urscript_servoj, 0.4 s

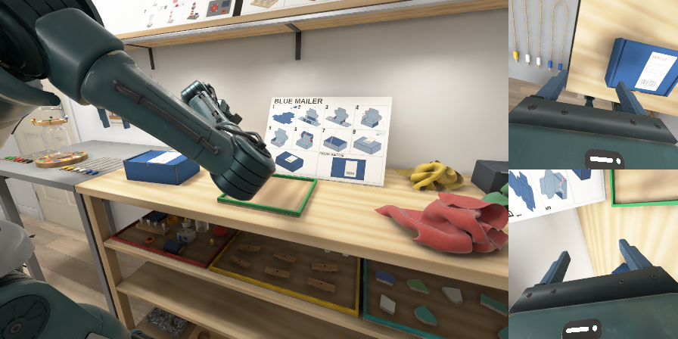R joints 24 46 -30 123 19 -74 136, 523 -245 165, 79 1 -62, -62 0 -79, 90. L joints 107 41 -111 98 97 -76 53, 498 195 191, 9 0 -100, -1 -100 0, 90. Torso joints 434. Base. Camera -182 -588 321, 89 32 -34, 33 -94 -3
servoj([0.4233, 0.8045, -0.5290, 2.1535, 0.3395, -1.2969, 2.3702]) # right
rq_move(45) # right
servoj([1.8669, 0.7179, -1.9454, 1.7073, 1.6980, -1.3207, 0.9299]) # left
rq_move(47) # left
set_torso([0.434])
set_base([0.000, 0.000, 0.0000])

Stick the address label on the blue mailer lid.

halt
